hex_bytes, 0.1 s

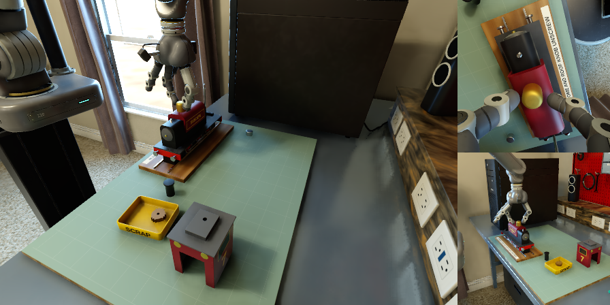R -137 261 666, 0 100 0, -70 0 72, 35, tips 0 -30 176, 30 125 157, 0 27 178, -30 124 157. Base. Camera 456, 1 55 83, 100 -2 0

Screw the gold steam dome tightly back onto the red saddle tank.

80A7FB7FB7FD8037B9C5D800800800800800800800800800800800800800800800
